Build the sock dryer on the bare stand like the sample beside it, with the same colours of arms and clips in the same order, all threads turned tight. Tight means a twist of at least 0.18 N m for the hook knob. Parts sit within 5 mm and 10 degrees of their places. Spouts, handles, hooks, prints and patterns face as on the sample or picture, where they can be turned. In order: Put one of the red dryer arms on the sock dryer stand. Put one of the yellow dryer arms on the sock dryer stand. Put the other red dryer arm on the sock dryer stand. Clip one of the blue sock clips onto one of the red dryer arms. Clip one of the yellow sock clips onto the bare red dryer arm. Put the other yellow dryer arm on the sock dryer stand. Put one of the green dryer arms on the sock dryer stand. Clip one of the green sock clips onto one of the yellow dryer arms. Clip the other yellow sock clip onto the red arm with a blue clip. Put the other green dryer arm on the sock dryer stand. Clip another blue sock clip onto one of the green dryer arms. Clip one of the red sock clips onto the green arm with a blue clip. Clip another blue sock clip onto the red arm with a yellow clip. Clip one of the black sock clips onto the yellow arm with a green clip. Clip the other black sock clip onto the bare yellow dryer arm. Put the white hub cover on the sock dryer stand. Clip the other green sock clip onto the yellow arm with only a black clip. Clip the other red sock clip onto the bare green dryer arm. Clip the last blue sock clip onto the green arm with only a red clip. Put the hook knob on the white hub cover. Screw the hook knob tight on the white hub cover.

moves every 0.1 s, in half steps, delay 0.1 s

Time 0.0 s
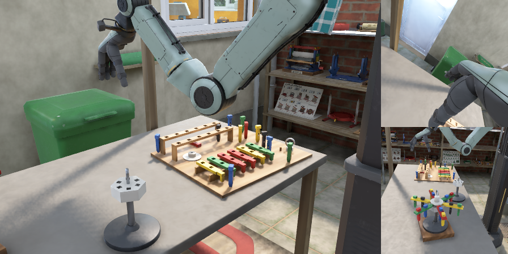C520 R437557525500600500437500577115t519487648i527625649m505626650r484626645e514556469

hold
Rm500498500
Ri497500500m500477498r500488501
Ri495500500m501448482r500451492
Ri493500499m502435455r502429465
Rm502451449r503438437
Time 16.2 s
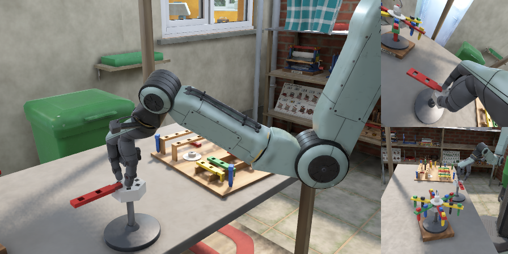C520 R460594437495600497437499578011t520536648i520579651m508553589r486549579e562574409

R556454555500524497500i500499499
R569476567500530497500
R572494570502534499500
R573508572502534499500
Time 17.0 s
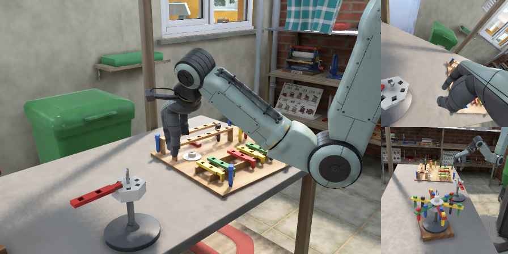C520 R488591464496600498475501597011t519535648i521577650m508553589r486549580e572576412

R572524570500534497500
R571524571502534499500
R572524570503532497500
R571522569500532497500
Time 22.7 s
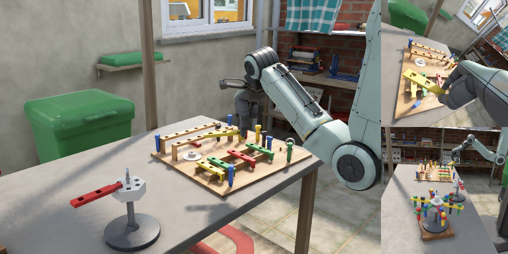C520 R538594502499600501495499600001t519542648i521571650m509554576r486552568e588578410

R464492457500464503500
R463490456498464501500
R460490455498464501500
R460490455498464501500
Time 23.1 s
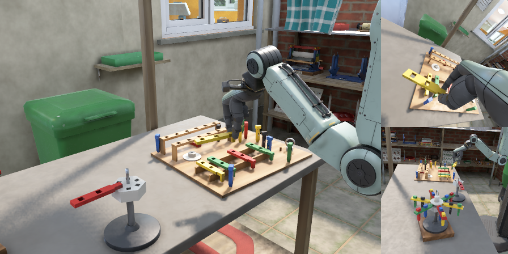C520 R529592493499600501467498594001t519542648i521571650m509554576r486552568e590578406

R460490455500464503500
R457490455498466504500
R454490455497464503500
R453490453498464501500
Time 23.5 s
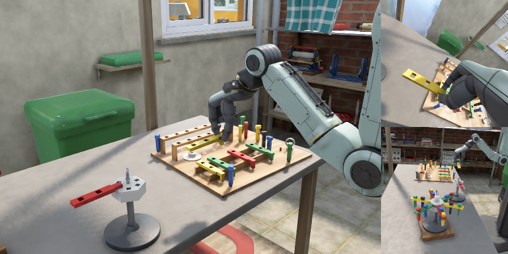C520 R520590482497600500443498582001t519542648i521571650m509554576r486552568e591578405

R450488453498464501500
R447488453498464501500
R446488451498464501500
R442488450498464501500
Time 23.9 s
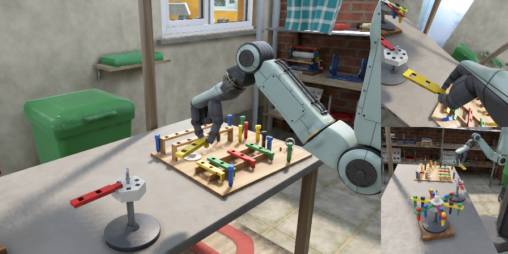C520 R507587470497600499420498560001t519542648i521571650m509554576r486552568e588578408

R439486449497464503500
R436486449497464503500
R432486450498464501500t503518494
R428486448498464501500
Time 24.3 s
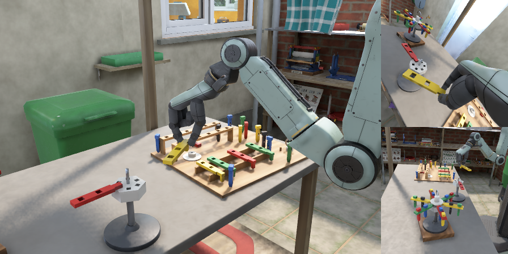C520 R494584460497600498408498538001t519542648i521571650m509554576r486552568e583578412

R425488445497466503500
R425494445496466501500
R424498447497464500500
R424508447498464501500
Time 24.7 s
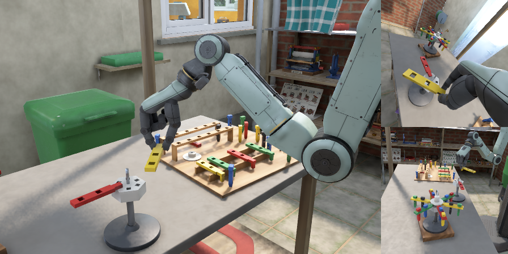C520 R475583447498600496400498508001t520542648i521571650m509554576r486552568e569575418

R428522448497466503500
R440542457497472503500
R456558469498480501500
R476554484498488501500
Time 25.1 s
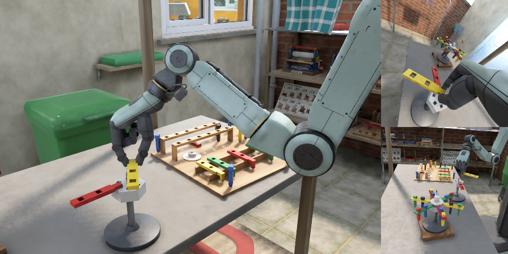C520 R462591437499600495401498486001t520542648i521571650m509554576r486552568e562573418

R492538496
R501520502
R501506502
hold
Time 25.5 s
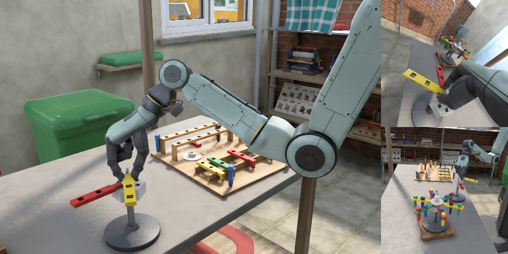C520 R461596436498600494401497484001t520542648i521571650m509554576r486552568e563574418

hold
hold
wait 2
R500504503497500500500
R500510506
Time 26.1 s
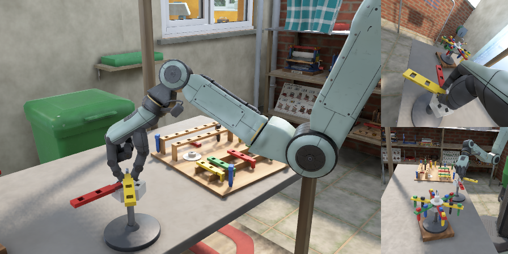C520 R461597436498600493401497484001t520542648i521571650m509554576r486552568e563574418

R500510503499500498500
R500508500
R500508500
R500508500t504519494
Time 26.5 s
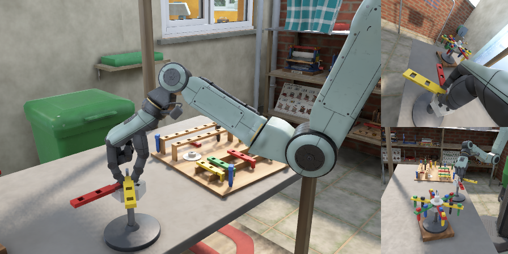C520 R460599437499600493401498484001t520542648i521571650m509554576r486552568e563574418

hold
hold
hold
R500508500
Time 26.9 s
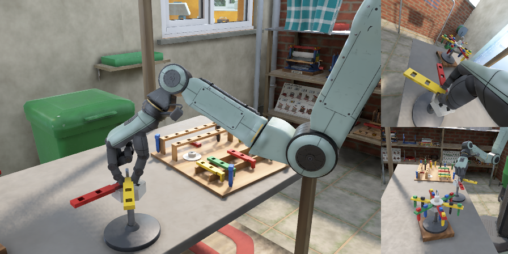C520 R460599437499600493401497484001t520542648i521571650m509554576r486552568e564574418

R500512500
R502514499
R500514500t502514495i502486495
R500510500t501505499i501495499
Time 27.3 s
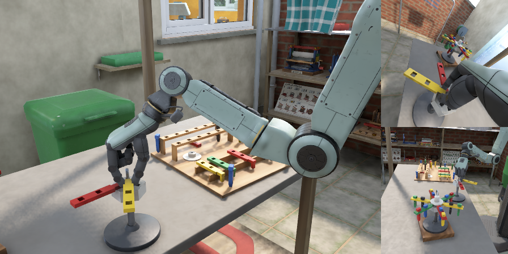C520 R461601437498600493401497484001t520542648i521571650m509554576r486552568e564574418

R500502500t500499500i500501500
R500500500
R500496500t500499500
R500484500t500499500i499501500
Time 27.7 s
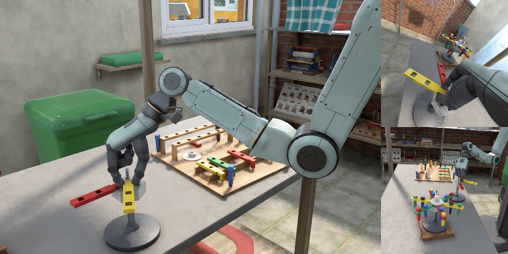C520 R461601437499600493401498484004t520540649i521573650m509554576r486552568e564574418

R503474500t500497500i499502500
R515476503500500497500i499503500
R526484507t500497500i500502500m500500502r500499502
R522500505500498497500t500498500m500498505r500498506
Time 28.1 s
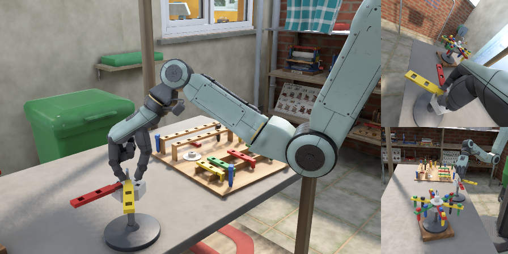C520 R463596437500600493401499484008t520538649i521575650m509554576r486552568e564574418

R513514502500498497500i500501500m500498509r500497508
R504520502m500499505r500498508
R501526502m500500503
R501530502m499500503r500500503
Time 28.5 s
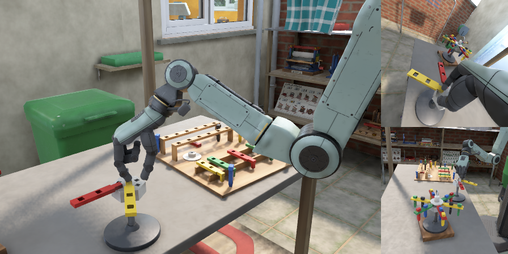C520 R465598438500600493401499483008t520536648i521575650m509552583r486548577e565574418

R501528502i499503501
hold
R503518500i499503501m500500503
Ri499503501
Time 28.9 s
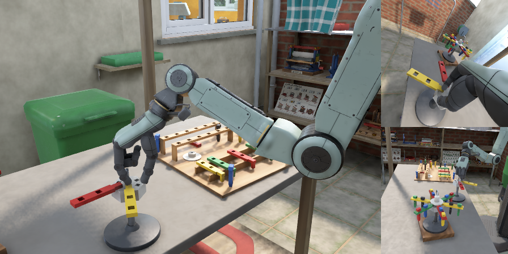C520 R465600438499600493401498483008t520536648i521575650m508552586r486548578e566574417

hold
R503516500i499504501
R504504502
R508488506502500496500t500498500i499505501
R525474526506496498500i499504501
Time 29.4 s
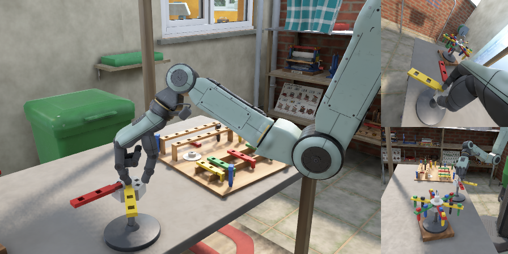C520 R466599438501600493401499483010t520536648i520579651m508552588r486548579e566575417

R547468547511492501500i500501500
R566484562513490502500i500498499m500500501r500500501
R573502572515488503500
R576514575515488503500
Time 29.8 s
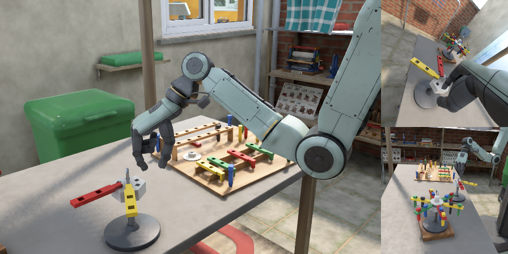C520 R479595452499600503403499476011t520535648i520578650m508552589r486548579e572576418

R574520576515488503500
R575522573517488504500
R576520575517488504500
R576520575517488504500
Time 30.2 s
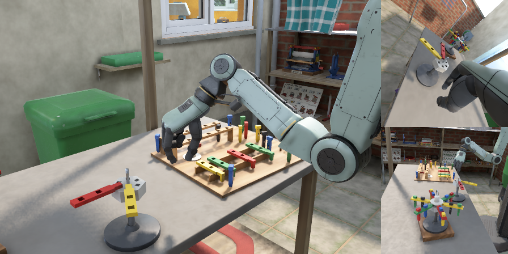C520 R494599466494599513405499468011t520535648i521578650m508552589r486548579e579577418

R575522573517488504500
R576524575515488503500
R574522576517488504500
R574520576515488506500
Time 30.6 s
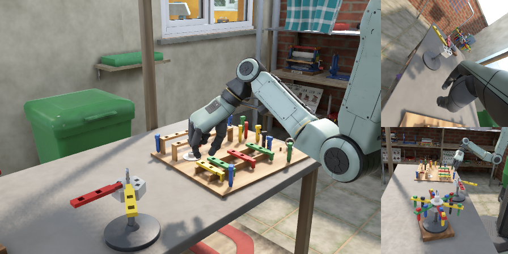C520 R513604485487596525409499458011t520535648i521578650m508552589r486548579e585577417

R576522575515488506500
R576522575515488506500
R576522575515490506500
R574520576515490506500
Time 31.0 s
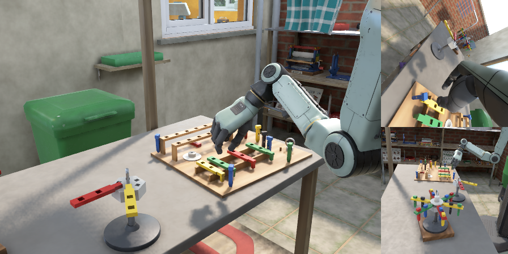C520 R528608500480592533413499450011t520535648i521578650m508552589r486548579e586577420

R574522576514488507500
R574526576514488507500
R572532573514490507500
R564542564514492507500
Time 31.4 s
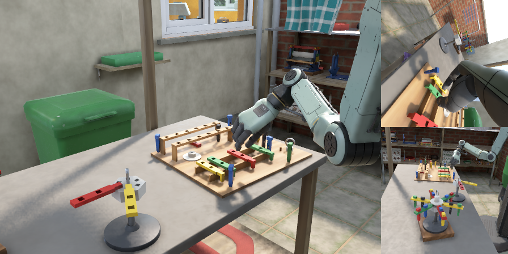C520 R546614519470586541419499442011t520535648i521578650m508552589r486548579e590575432

R554550551510492505500
R530546530505496503500
R510534512
R501518502
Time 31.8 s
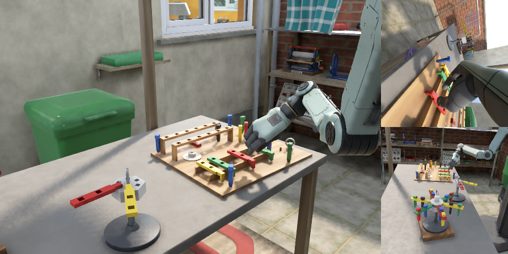C520 R554623526465583544421499439011t520535648i521578650m508552589r486548579e593573438

R500504500500500497500
hold
hold
hold
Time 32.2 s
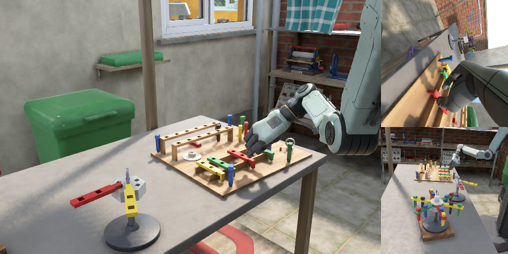C520 R554625527466583544421500439011t520535648i521578650m508552589r486548579e593573438

R499510498
R497520497
R499524498
R500524500t500501500
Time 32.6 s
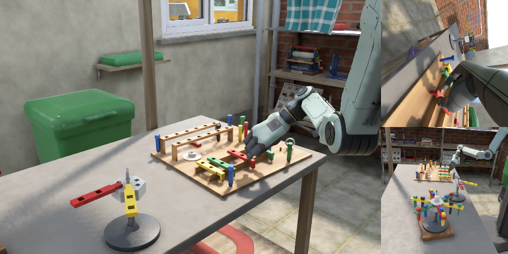C520 R554627526466583544421500439011t520535648i521578650m508552589r486548579e593573438

R502522499t500504500i501496500
R500518500
R500510500t499504500i500496500
Rt500504500i500496500
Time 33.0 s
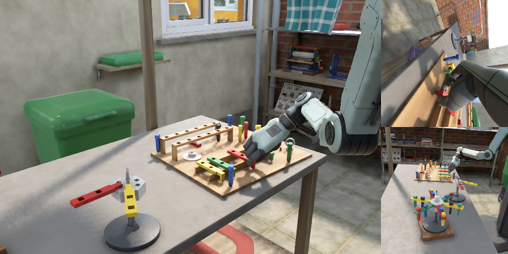C520 R554632526466583544421500439006t520538648i521574650m508552589r486548579e593573438

hold
Rt500504500i500496500
Rt500503499i500496499
Rt501511496i502489496m500500497r500500497
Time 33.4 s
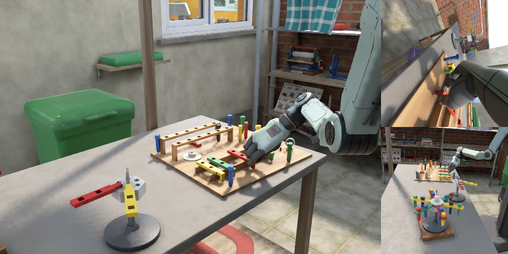C520 R554632526466583544421500439003t520540649i521572650m508552589r486548579e593573438

R500498500t502518493i503482493m500500496
R499486498t502519493i503482493r500500496
R493470495500502500500t502519494m500500496r500500497
R476454484501510502500m500500496r500500497
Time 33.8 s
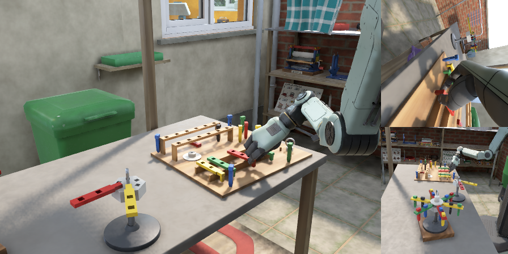C520 R554630526466583544421500439001t519542648i521571650m508552586r486549576e593573438

R453444469501520502500m500500496r500500497
R430446454501528502500m500500496r500501497
R417454445501532502500
R411466441500536503500m500500496r500501497
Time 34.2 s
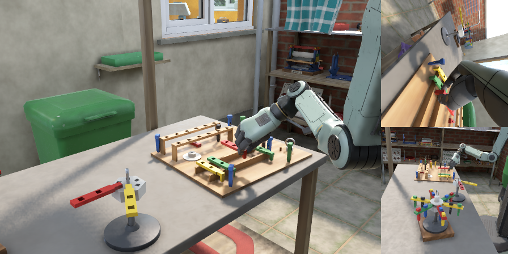C520 R540617517476583550410500456001t519542648i521571650m508552580r486549572e590577421

R413472443501536504500
R417474445503534503500m500501497r500501497
R425476448503532503500
R431478449501530504500
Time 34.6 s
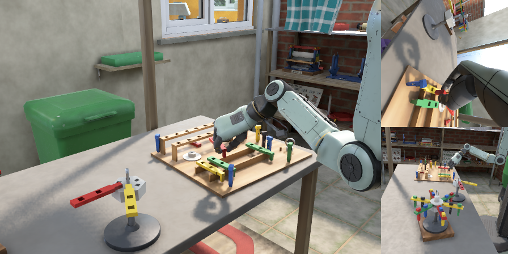C520 R524612507488582555402500479001t519542648i521571650m508553577r486550569e590578409

R435478450501528504500m500501499r500501499
R438480451503526503500
R440480451503524503500
R443480451503524503500
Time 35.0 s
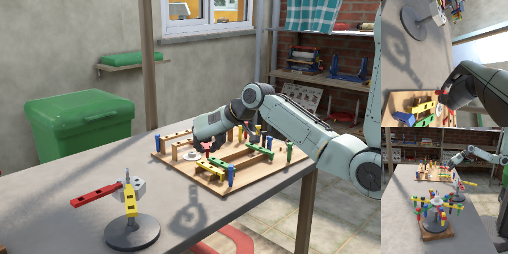C520 R510607496499582558400498501001t519542648i521571650m508554576r486551568e593578402

R443480451501526502500
R443480448500526503500
R443480448501526504500
R443480448501528502500
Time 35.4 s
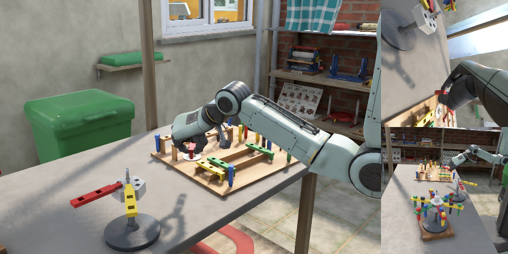C520 R497603485510581558402497521002t519542648i521571650m508554576r486551568e593578404

R441478442501528502500
R440476438501530502500
R436474431500534500500
R431472425501536502500
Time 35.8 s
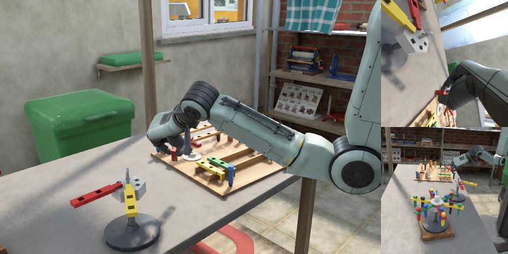C520 R485598472522580555410495543002t519542648i521571650m508554576r486551568e582578408

R431474422501536502500
R433480423500536500500
R438492427500534500500
R446508436502530499500
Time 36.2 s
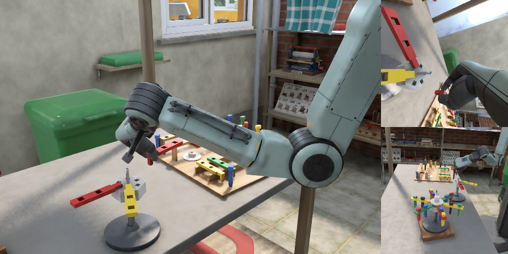C520 R470593454536580548425494566002t519542648i521571650m508554576r486551568e559573407

R467520460500520500500
R486524483
R497516497
R501504502
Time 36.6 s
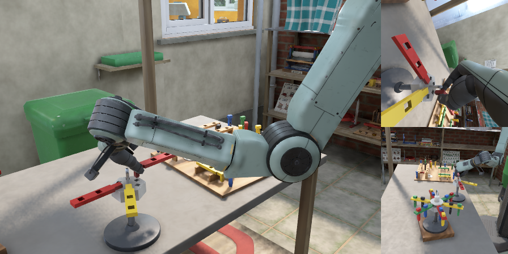C520 R463597446542579544434493575001t519542648i521571650m508554576r486551568e547568404

R501502502500500500500
hold
hold
R500498500
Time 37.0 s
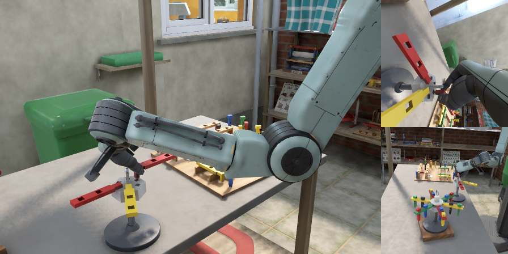C520 R463597446542580544434493575001t519542648i521571650m508554576r486551568e547568404

hold
hold
hold
R498504501499500498500t504518494
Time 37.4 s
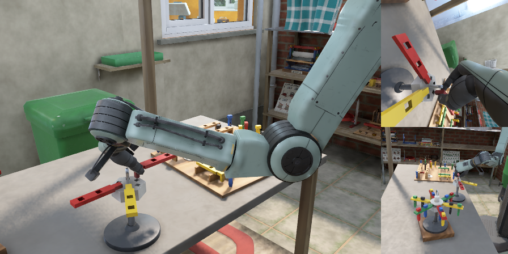C520 R464597447542580544434493575001t519542648i521571650m508554576r486551568e547568404

R500508503
R500510503
R501508502
R500506500
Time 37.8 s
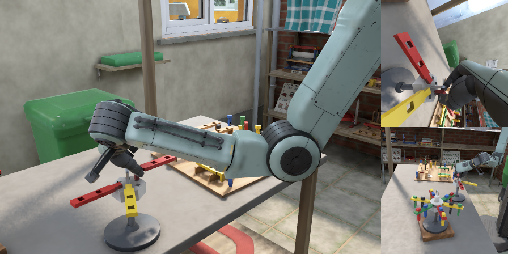C520 R463599447542580543434494575002t520541648i521571650m508554576r486551568e547568404

R500506500
R500504500
hold
hold
R500506500
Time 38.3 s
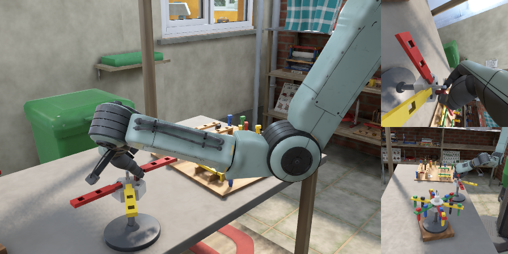C520 R463600447542580543434494575002t520542648i521571649m508554576r486551568e547568404

R500510500
R500512500
R501514502
R501516502
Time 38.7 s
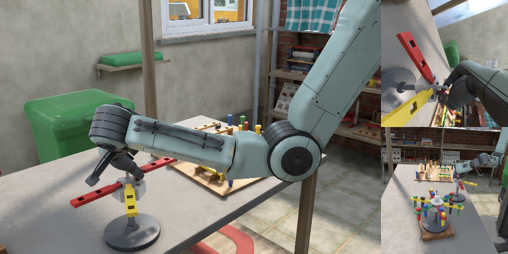C520 R463601447542580544434494575001t519542648i521571649m508554576r486551568e547568404

R501514502499500498500t503514496i502487496
R501508502t502505499i501495499
R501502502t501500500i500501500
R501500502t501499500
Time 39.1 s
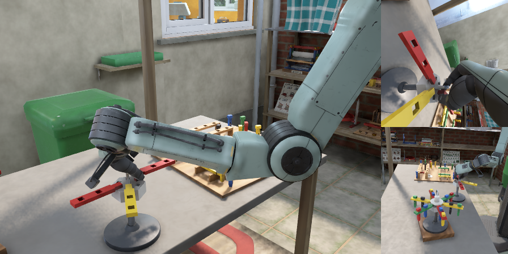C520 R463602447542580543434495575002t519541648i521571650m508554576r486551568e547568404

R501496502
R501486502t501499500i500501500
R502474499498500501500t500498500i500502500
R503474497494500505500t500498500
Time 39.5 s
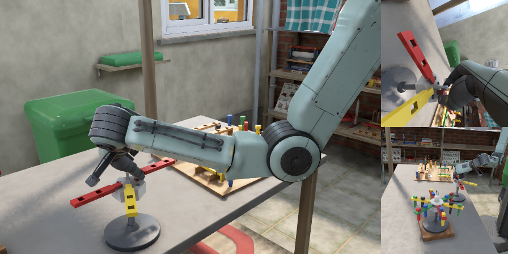C520 R463600447543580543434495575005t519540648i521573650m508554576r486551568e547568404

R506480498489502509500t500498500m500500501r500499501
R512488498483502514500t500498500i499501500m500498505r500498506
R515494496480502520500i499502500m500496507r500497508
R516496494477502522500m500499506r500498508
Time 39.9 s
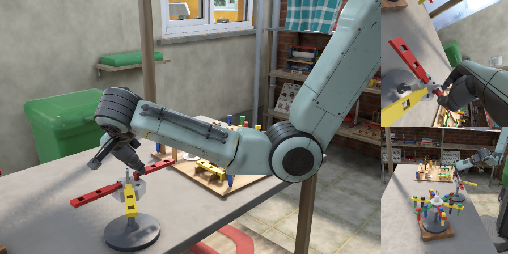C520 R465596446535587534435496576008t519537648i521575650m508553579r486550571e551570406

R515494496476502521500t500499500m500500504r500499506
R513496497479502518500m500500503r500500504
R510500497483502514500m500500503
R506508498491502508500
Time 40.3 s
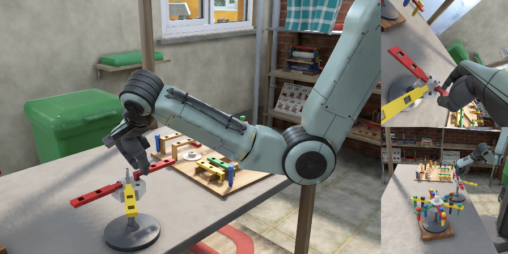C520 R467595444522595520436499577009t519536648i521577650m508552584r486548578e556572407

R503516500m500500503r500500501
R500520500
R499526498499500498500m499500503
R499530498
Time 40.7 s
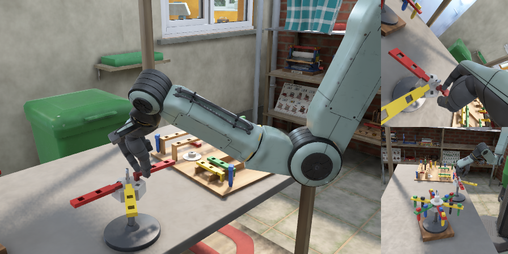C520 R468598444518597516437499578008t519536648i521576650m508551587r486548580e559573408

R500528500i500501501m500501502
Rm500501501
hold
hold
